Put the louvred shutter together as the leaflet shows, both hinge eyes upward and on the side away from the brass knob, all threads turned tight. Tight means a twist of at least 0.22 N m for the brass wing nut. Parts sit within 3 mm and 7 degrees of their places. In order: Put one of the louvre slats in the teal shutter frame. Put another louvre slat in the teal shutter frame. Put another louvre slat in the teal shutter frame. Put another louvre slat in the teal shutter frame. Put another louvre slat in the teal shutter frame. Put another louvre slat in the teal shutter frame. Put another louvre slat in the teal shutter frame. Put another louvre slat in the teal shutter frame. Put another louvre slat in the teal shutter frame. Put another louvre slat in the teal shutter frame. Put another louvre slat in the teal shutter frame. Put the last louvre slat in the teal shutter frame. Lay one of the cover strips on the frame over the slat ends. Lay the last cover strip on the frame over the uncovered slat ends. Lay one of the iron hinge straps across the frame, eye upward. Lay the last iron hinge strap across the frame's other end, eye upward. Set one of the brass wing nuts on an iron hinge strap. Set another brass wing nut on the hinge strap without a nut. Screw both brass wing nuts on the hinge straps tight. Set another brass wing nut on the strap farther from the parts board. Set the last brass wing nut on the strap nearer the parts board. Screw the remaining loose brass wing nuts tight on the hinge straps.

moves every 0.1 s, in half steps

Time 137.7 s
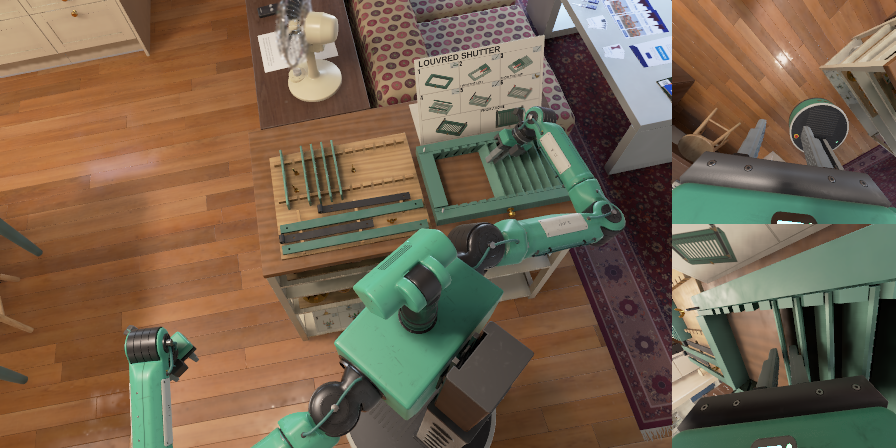C562 R594871495445583490582556514012e646825410 L379813317500600500569500573052e391786229

R522460502500500500512
R523448504e502490506
R502452506500500496500e500490511
R463464505502500493500e498488518
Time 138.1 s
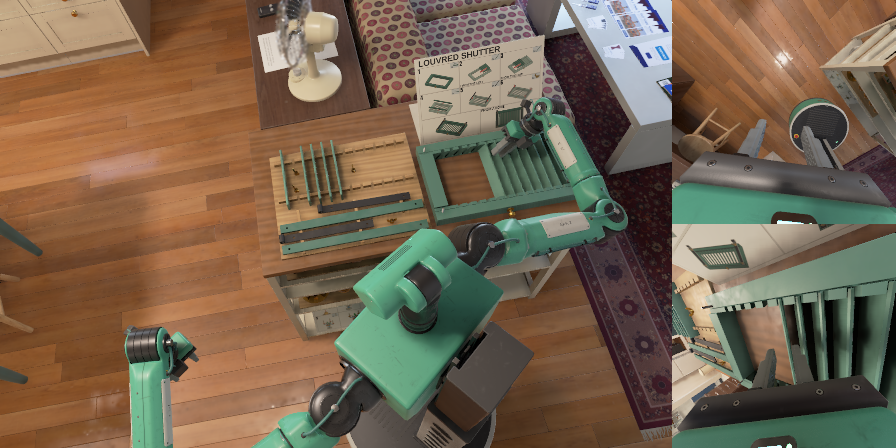C562 R597861496446583490582555514024e646822410 L379813317500600500569500573052e391786229

R425480505502500489500e495482532
R397490504501500487500e491480544
R386494504501500487500e485474557
R382496504503500486500e480468565
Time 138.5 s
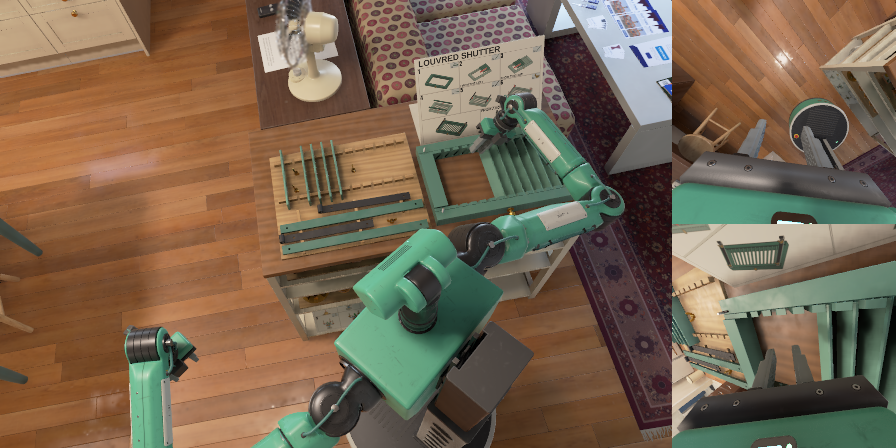C562 R577859497454588491587547515024e644818419 L378813317500600500569500573052e391786229

R380494504503500484500e473460576
R380494504503500484500e463452589
R382496504503500486500e455444591
R382494504503500486500e446430595
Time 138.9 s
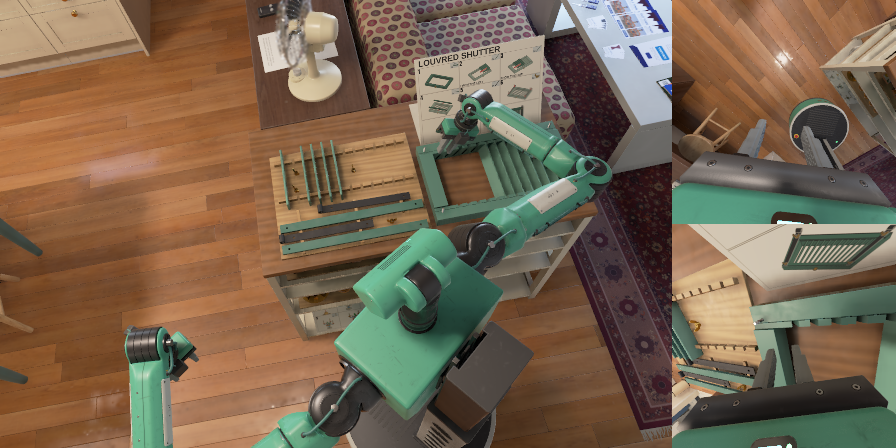C562 R551858499464593493592536516024e637807437 L378813317500600500569500573052e391786229

R382494504503500486500e431418601
R381494506503500486500
R382494506503500486500
R382492506503500486500
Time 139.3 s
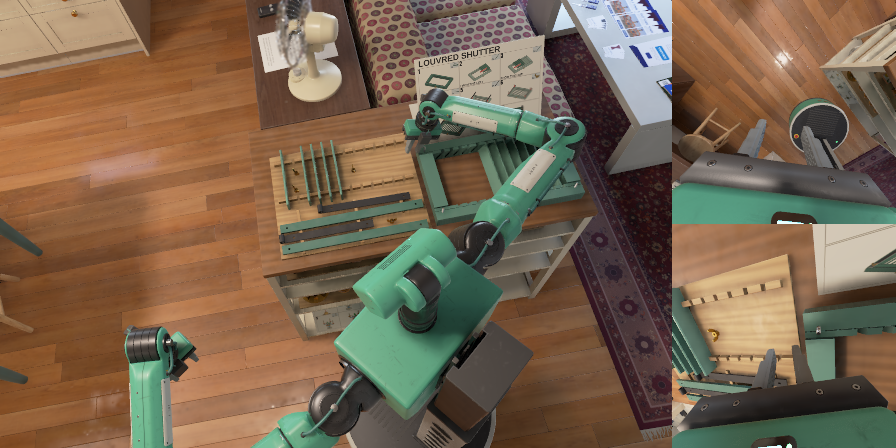C562 R525857500475597495595526517024e620791458 L378813317500600500569500573052e391786229

R382494504503500486500
R381494506503502486500
R381494506503500486500
R382494504503500484500
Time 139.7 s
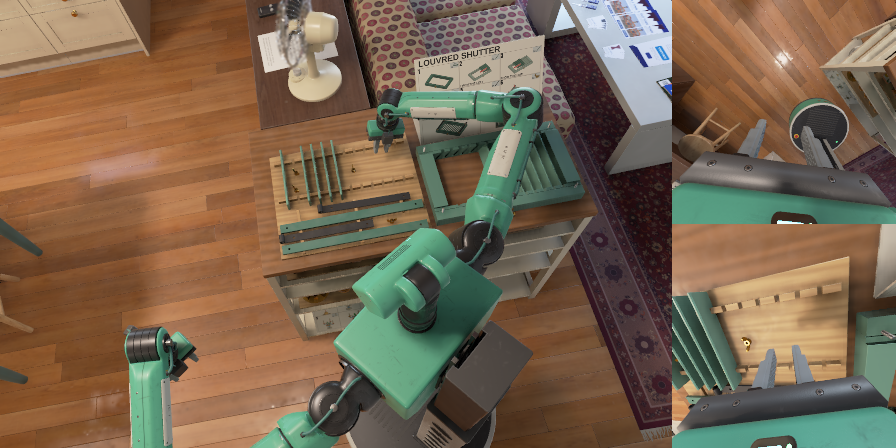C562 R499857502485599497597515517024e593779473 L378813317500600500569500573052e392786229

R382492504505500485500
R382492506505500485500
R391496506503500486500
R401502505502500489500
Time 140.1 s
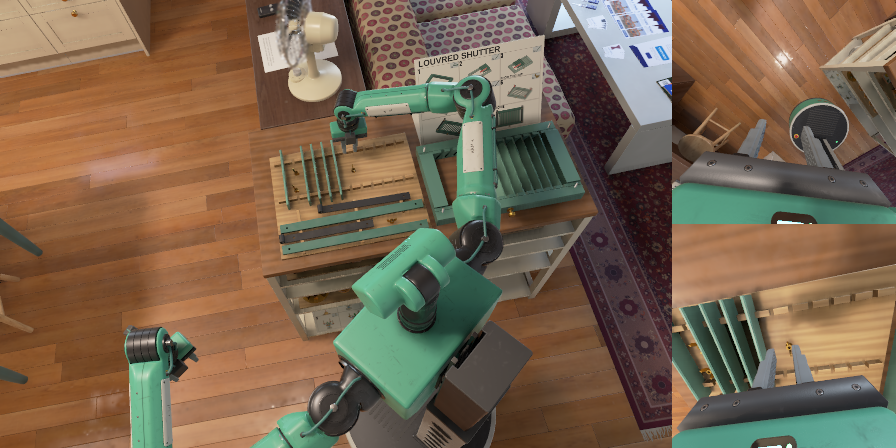C562 R474856503497600499598503517024e562774479 L378813317500600500569500573052e392786229

R429508503502500493500
R462514501503500497500
R485514501502500499500
hold
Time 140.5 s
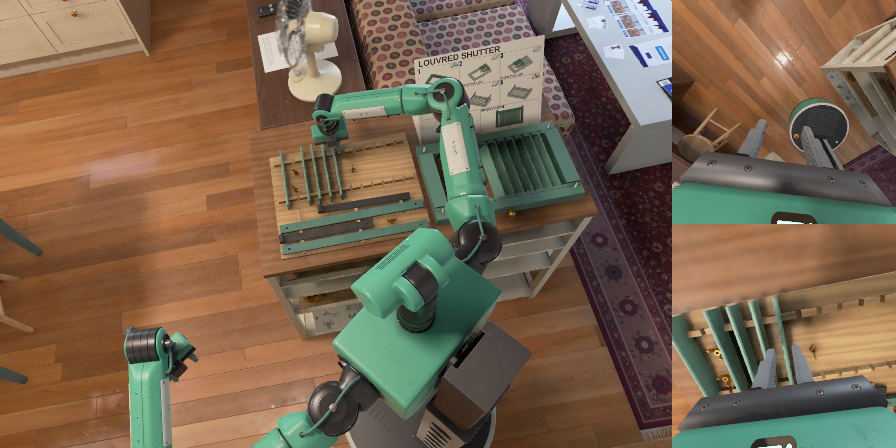C562 R463859503501600500598499517024e549775479 L378813317500600500569500573052e392786229

hold
hold
hold
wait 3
R504498500
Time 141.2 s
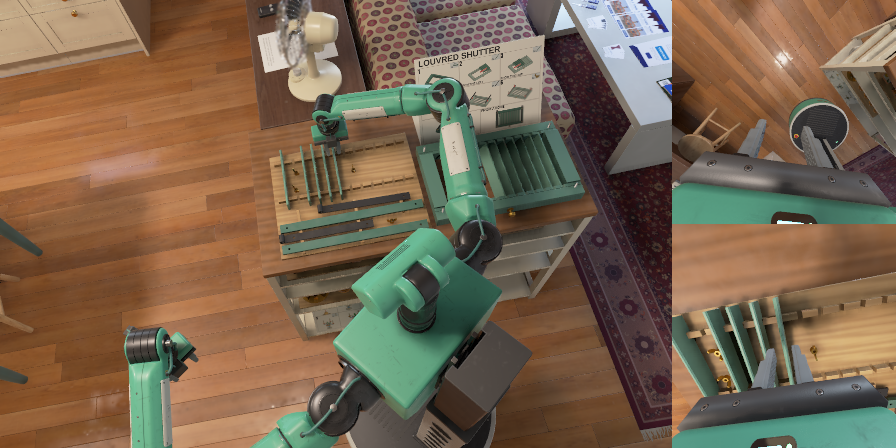C562 R463859504501600500598499517024e549775479 L378813317500600500569500573052e392786229

hold
hold
hold
R502512499
R502526499
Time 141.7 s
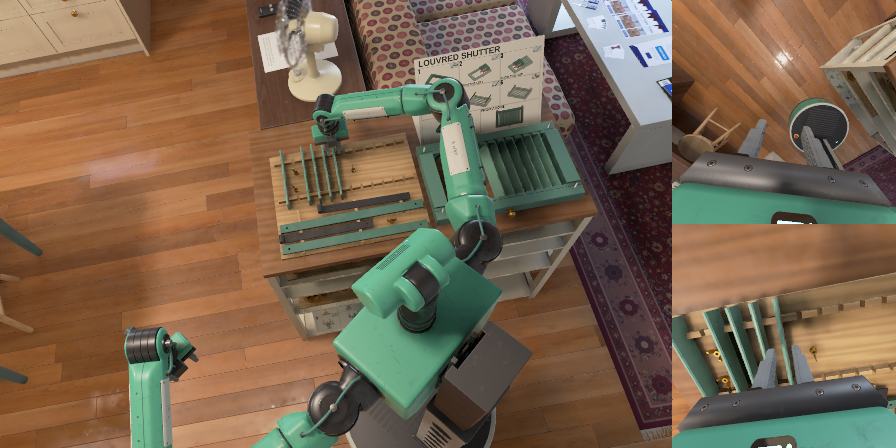C562 R463860504501600500598499517024e549776480 L378813317500600500569500573052e392786229

R503538501
R503540501501500502500
R502534499
R501524497
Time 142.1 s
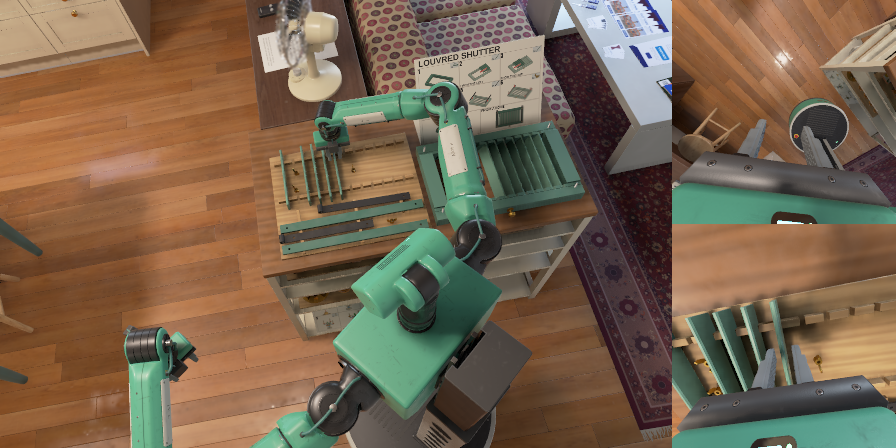C562 R463868504500600500598500517024e548780480 L378813317500600500569500573052e392786229

hold
R502502499
hold
R502498499500500500476
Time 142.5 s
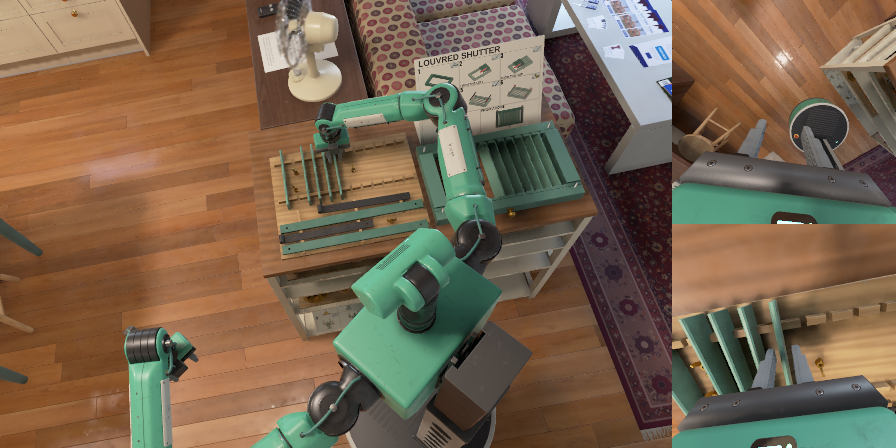C562 R463870504500600500598500517024e547780480 L378813317500600500569500573052e392786229

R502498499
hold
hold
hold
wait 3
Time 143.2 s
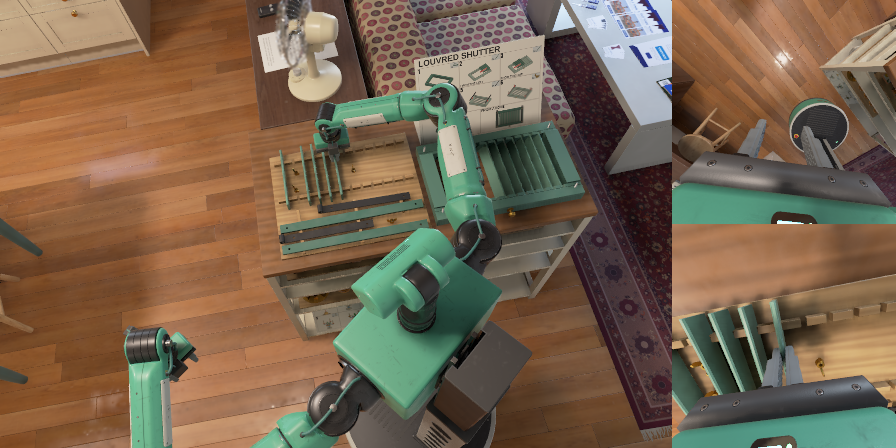C562 R463870504500600500598500517006e547780480 L378813317500600500569500573052e392786229

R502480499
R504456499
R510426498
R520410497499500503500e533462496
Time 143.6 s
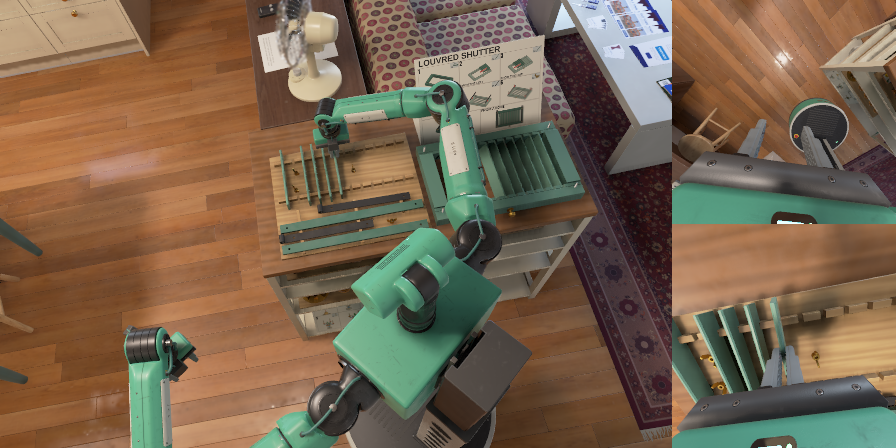C562 R464862504500600500598500517008e550777480 L378813317500600500569500573052e392786229

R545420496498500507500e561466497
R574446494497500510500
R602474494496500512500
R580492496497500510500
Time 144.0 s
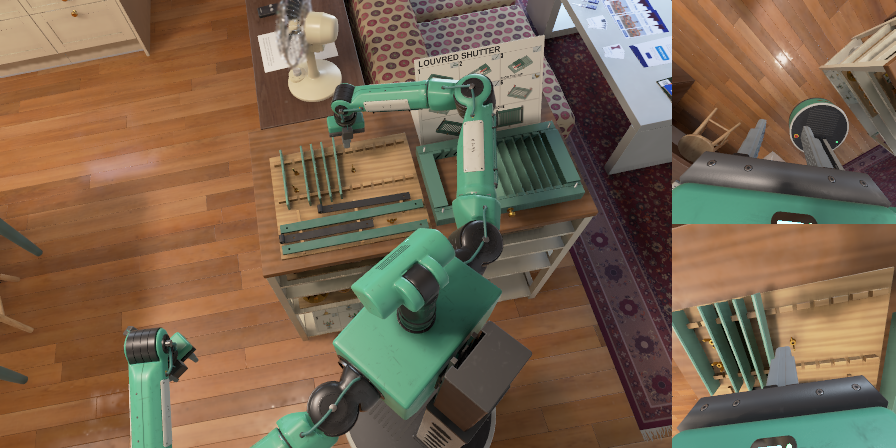C562 R478849503494600499598507517000e570773478 L378813317500600500569500573052e392786229

R537500497
hold
hold
R487504500502502499524
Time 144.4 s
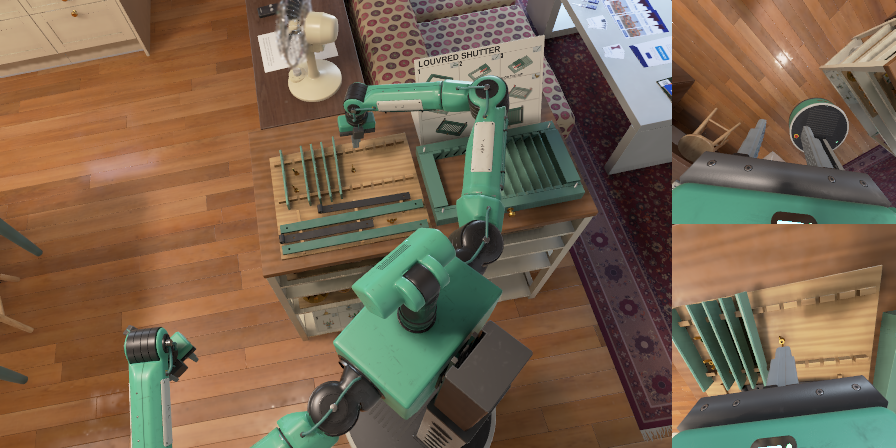C562 R482850503492600498598508517000e575774478 L378813317500600500569500573052e392786229

R473508502506502498500
R456516503507502495500
R446520505508504493500
R445522506508504493500
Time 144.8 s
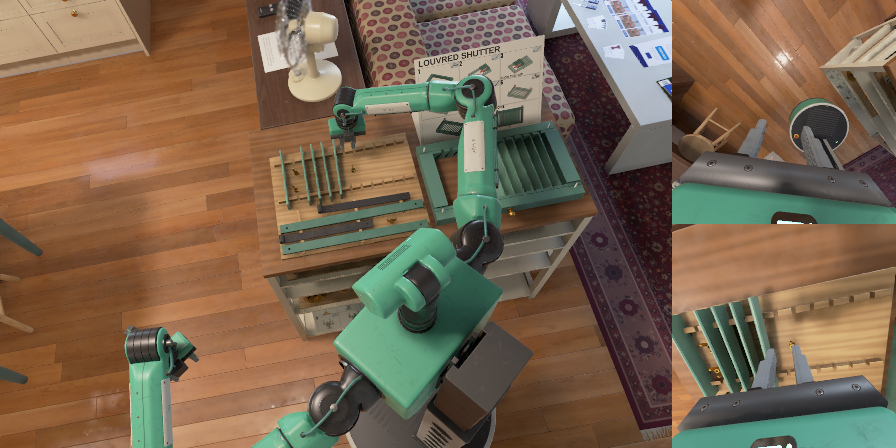C562 R474853504495600503599504515024e564774479 L378813317500600500569500573052e392786229

R446520505508504493500
R458514503507504495500
R473510502506502498500
R487504500
